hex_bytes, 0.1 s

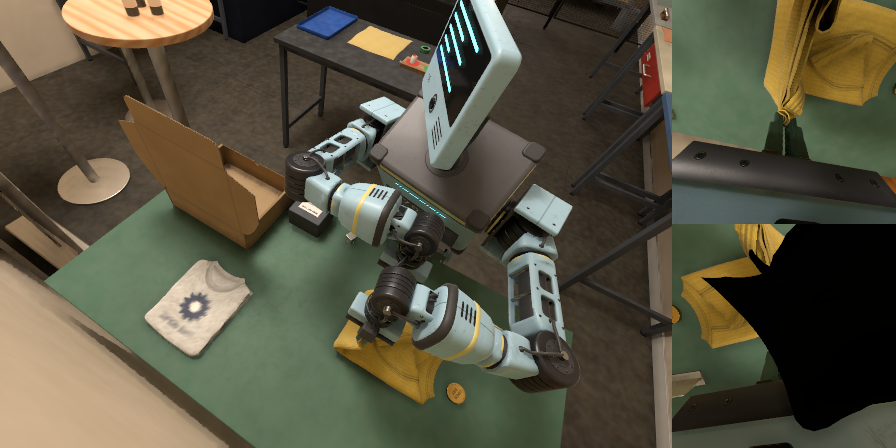R 215 725 341, -12 99 -10, -86 -5 51, 4. L 139 724 210, -10 99 -10, 87 4 -50, 5. Base. Camera 900, 8 81 58, 99 -10 0

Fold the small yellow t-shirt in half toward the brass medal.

7FF8778057FC7FF827F827FE77680481080A824F637F683B821
